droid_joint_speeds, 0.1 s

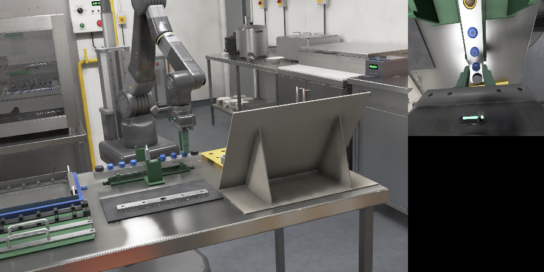R joints -8 31 100 0 49 -71, 480 -7 75, 0 0 -100, -98 19 0, 28. Torso joints 470. Base. Camera 1858 -686 524, -85 47 -26, 50 86 -8

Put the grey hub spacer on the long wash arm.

[-0.16, 0.01, -0.18, 0.00, 0.16, 0.16, 0.57, 0.000, 0.000, 0.000, 0.00]
